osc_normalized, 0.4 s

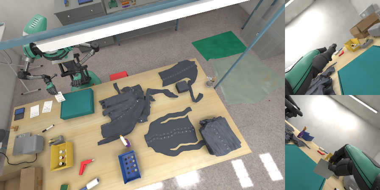R 584 -13 227, 65 22 -73, 69 23 69, 0, tips 15 43 124, 21 53 124, 4 53 124, -12 49 121, -27 52 110. L 572 235 237, 58 -11 -80, -79 14 -59, 0, tips 64 -96 80, 23 -80 105, 5 -84 111, -13 -78 105, -31 -68 91. Base. Camera 1474 835 1450, -44 4 -90, 24 97 -8

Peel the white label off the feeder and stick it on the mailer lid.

[0.000, 0.000, 0.000, 0.000, 0.000, 0.000, 1.00, 0.000, 0.000, 0.000, 0.000, 0.000, 0.000, 0.000, 0.000, 0.000, 0.000, 0.000, 0.000, 0.000, 0.000, 0.000, 0.000, 0.000, 0.000, 0.000, 0.000, 0.000, 1.00, 0.000, 0.000, 0.000, 0.000, 0.000, 0.000, 0.000, 0.000, 0.000, 0.000, 0.000, 0.000, 0.000, 0.000, 0.000, 0.279, 0.000, 0.000]
